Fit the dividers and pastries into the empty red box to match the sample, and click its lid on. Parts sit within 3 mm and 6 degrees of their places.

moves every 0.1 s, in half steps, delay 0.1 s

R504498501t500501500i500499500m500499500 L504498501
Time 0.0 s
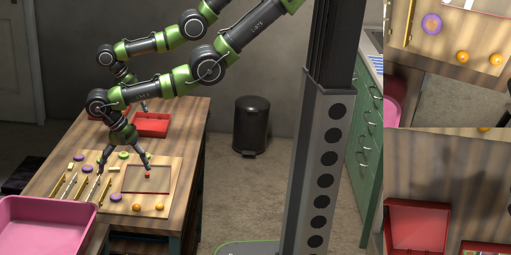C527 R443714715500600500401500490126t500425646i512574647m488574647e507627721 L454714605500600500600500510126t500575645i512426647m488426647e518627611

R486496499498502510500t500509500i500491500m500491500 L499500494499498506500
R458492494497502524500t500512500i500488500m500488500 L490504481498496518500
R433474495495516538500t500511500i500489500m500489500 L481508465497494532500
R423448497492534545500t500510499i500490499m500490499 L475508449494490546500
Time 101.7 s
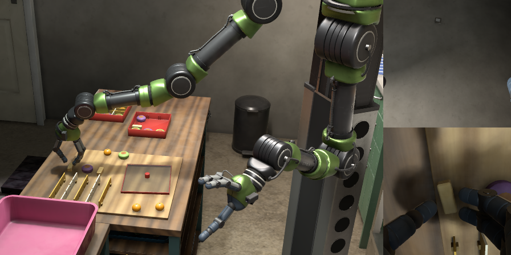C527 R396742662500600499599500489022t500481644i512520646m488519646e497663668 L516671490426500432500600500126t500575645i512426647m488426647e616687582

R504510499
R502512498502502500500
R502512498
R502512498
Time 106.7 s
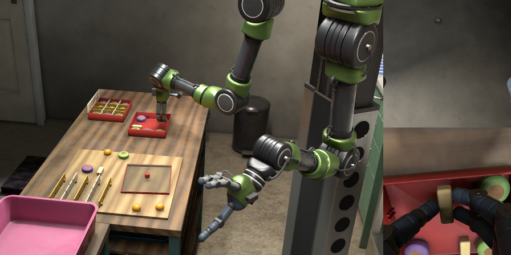C527 R476740754500600500491500400012t500484646i512513647m488513647e545686685 L515671490426500432500600500126t500575645i512426647m488426647e615687582

R502534498
R502530498
R502520498
R502514500
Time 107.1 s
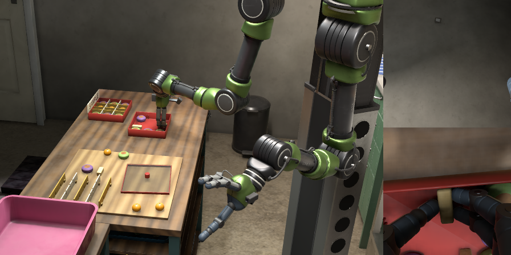C527 R476747754500600500491500400012t500484646i512513647m488513647e545686685 L515671490426500432500600500126t500575645i512426647m488426647e615687582

hold
hold
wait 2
R502498498t500502499i500499499m500498499
Rt500499500i500499500m500499500
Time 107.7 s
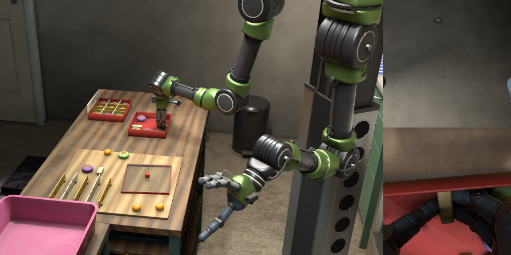C527 R476749754500600500491500400012t500484645i512513647m488513647e544686686 L515671490426500432500600500126t500575645i512426647m488426647e615687582

Rt500498500i500502500m500502500
Rt500497500i500503500m500503500
Rt500496500i500504500m500505500
Rt500496500i500506500m500507500
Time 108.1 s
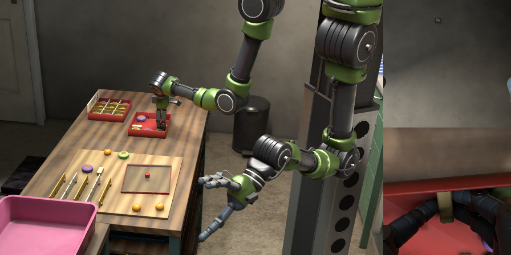C527 R476749754500600500491500400016t500482646i512514647m488514647e544686685 L515671490426500432500600500126t500575645i512426647m488426647e615687582

Rt500498500
Rm500503500
hold
Rm500500499
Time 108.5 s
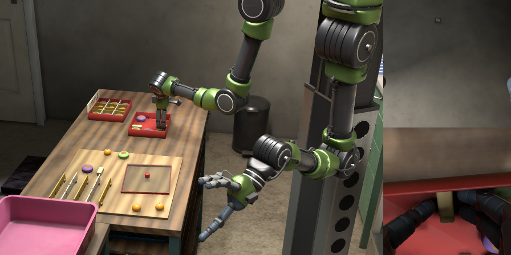C527 R476749754500600500491500400025t500478646i512520647m488520647e544686685 L515671490426500432500600500126t500575645i512426647m488426647e615687582

R502498502492500500500
R503496505477500501500
R503494507465500502500
R503492507458500505500
R501492504456500504500
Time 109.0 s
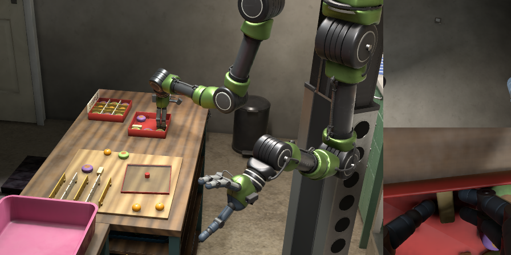C527 R476749754500600493490493401025t500478646i512520647m488520646e542685688 L515671490426500432500600500126t500575645i512426647m488426647e615687582

R502492502456500504500
R501492496456500504500
R502492490456500504500
R500494490464500504500
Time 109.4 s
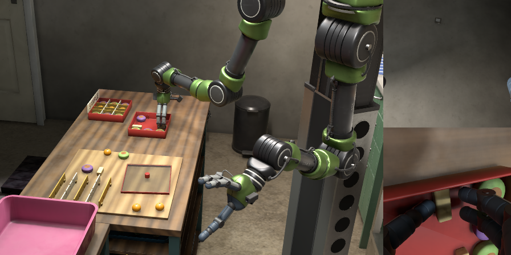C527 R476748754497593465491464407025t500478646i512520647m488520646e538683697 L515671490426500432500600500126t500575645i512426647m488426647e615687582

R502494492
hold
hold
hold
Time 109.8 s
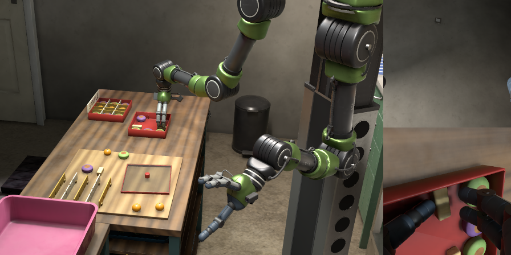C527 R476747752495587450492450414025t500478646i512520647m488520646e536681701 L515671491426499432500600500126t500575645i512426647m488426647e615687582

hold
hold
hold
hold
R500498498
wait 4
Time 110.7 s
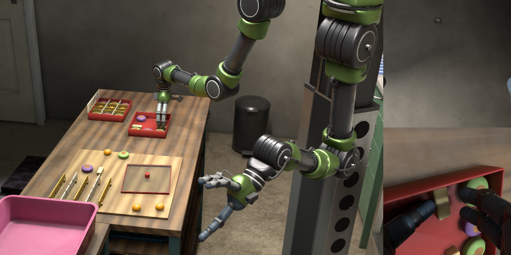C527 R476747752495587451492450414025t500478646i512520647m488520646e535681701 L515671490426500432500600500126t500575645i512426647m488426647e615687582

hold
R505498497
R505498495
R504498491
R503498488
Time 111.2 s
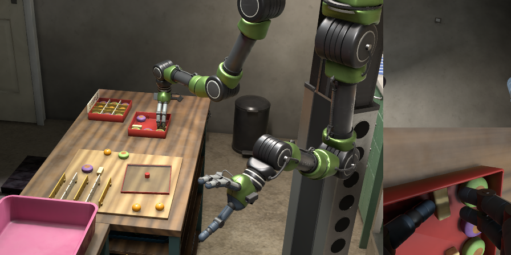C527 R476747752495587451492450414025t500478646i512520647m488520646e536681701 L515671490426500432500600500126t500575645i512426647m488426647e615687582

R501498488
R500498490
hold
hold
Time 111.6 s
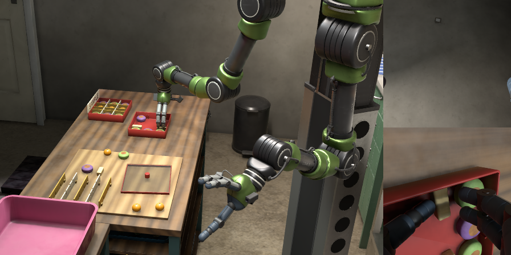C527 R476747750495587451492450414025t500478646i512520647m488520646e536681700 L515671490426500432500600500126t500575645i512426647m488426647e615687582

R502498498
hold
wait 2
R503476503t500492500i500508500m500508500
R500456500t500488500i500512500m500512500
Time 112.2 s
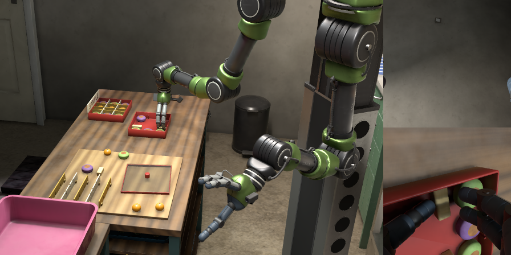C527 R476747750495587451492450414025t500478646i512520647m488520646e536681700 L515671490426500432500600500126t500575645i512426647m488426647e615687582

R483444476502498500500
R464446442506496499500
R444460413511494498500
R433476398513492499500
